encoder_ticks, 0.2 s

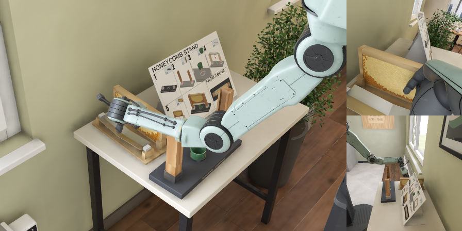R joints -4 27 61 -45 -82 120, 713 -111 98, 38 -14 -91, -23 -97 5, 41, tips 20 14 149, 20 98 150, 8 52 89, -13 48 79. Torso joints 735. Base. Camera -90 1030 1233, 37 -69 -61, -86 -51 5
1997,2355,2741,1531,1116,3408,41,20,14,149,20,98,150,8,52,89,-13,48,79,735,0,0,2048

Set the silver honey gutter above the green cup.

2001,2367,2710,1536,1124,3428,41,20,14,149,20,98,150,8,52,90,-13,48,79,735,0,0,2048
